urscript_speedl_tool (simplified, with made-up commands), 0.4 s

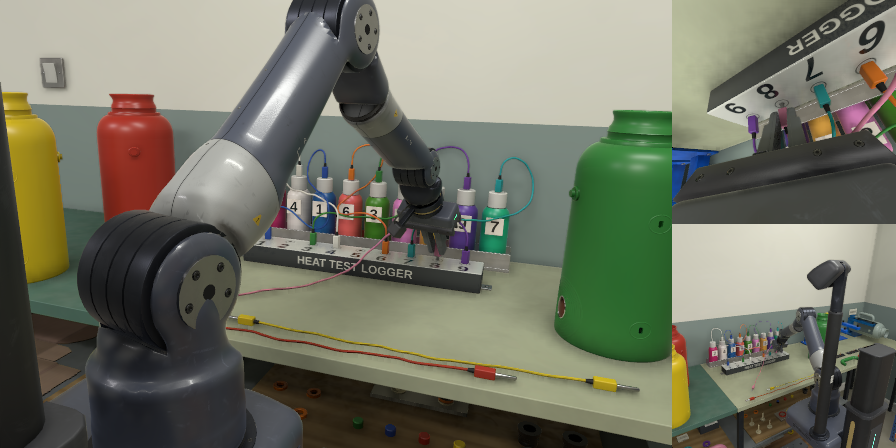R 216 302 1011, 32 81 49, -83 0 55, 12. Base. Camera 375, 1 25 97, 100 -2 0

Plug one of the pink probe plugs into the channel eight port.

speedl(in_tool([0.018, -0.001, 0.022, 0.00, 0.02, 0.00]), a=5)
rq_move(255)
set_base([0.000, 0.000, 0.000])
